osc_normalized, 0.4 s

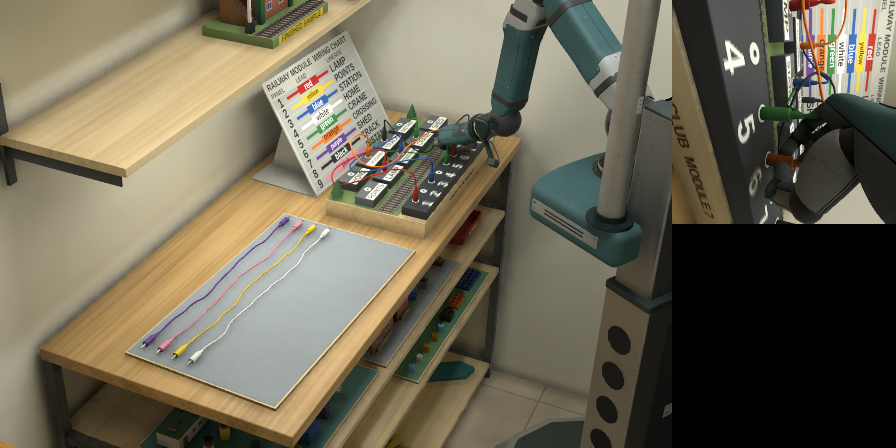R 587 14 896, 50 -45 -74, 73 68 7, 0, tips 17 35 106, 19 57 107, 7 43 67. Base. Camera -1200 1541 2102, 71 -47 -52, -55 -84 0

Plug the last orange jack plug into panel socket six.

[-0.068, 0.071, 0.142, 0.002, 0.001, 0.037, 0.75, -0.002, -0.032, 0.010, -0.006, 0.038, 0.004, -0.006, 0.008, 0.026, 0.000, 0.000, 0.000]
